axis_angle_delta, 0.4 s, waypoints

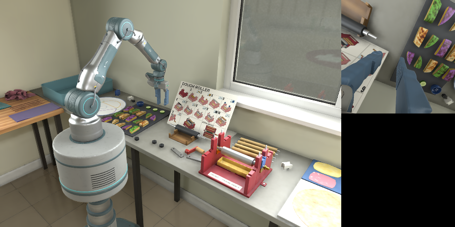R 218 -524 156, 0 0 -100, 88 47 0, 39. Base. Camera -1169 261 838, 76 -48 -43, -53 -85 0

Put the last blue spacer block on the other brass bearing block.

position: 0.0 0.0 0.0
base: 12.2 3.8 0.0
